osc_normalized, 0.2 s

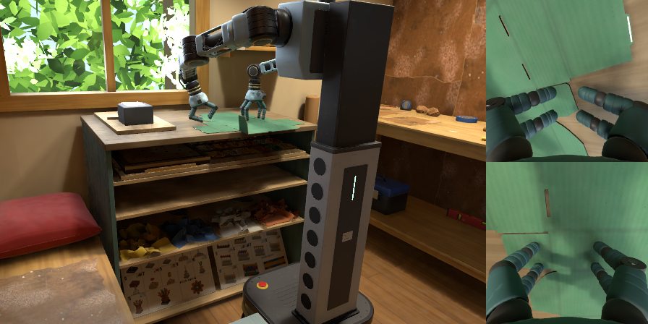R 583 -80 866, 1 0 -100, -3 100 0, 76, tips 19 -47 131, 19 46 131, -19 46 131, -19 -46 131. L 555 184 866, -13 -35 -93, 32 87 -37, 25, tips 19 21 109, 19 -20 109, -19 -20 109, -19 20 109. Base. Camera -917 883 1180, 82 -50 -29, -51 -86 4

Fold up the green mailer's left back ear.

[0.000, 0.000, 0.000, 0.000, 0.000, 0.000, -0.34, 0.000, 0.005, 0.007, 0.000, 0.000, 0.000, 0.000, 0.000, 0.000, 0.000, 0.000, 0.000, 0.003, 0.001, -0.001, 0.000, 0.000, 0.000, 0.56, 0.000, 0.000, 0.000, 0.000, 0.000, 0.000, 0.000, 0.000, 0.000, 0.000, 0.000, 0.000, 0.000, 0.000, 0.000]
